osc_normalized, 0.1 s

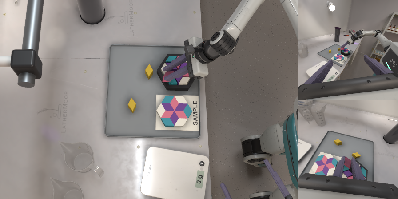R 520 -304 1012, 62 2 -79, 2 -100 0, 25. L 345 96 1185, 23 -91 -36, -88 -35 33, 128. Camera 635 259 2414, -3 -32 -95, -100 8 0

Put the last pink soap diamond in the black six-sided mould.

[-0.030, -0.047, -0.018, 0.002, 0.001, -0.057, 0.68, 0.000, 0.000, 0.000, 0.000, 0.000, 0.000, -1.00]
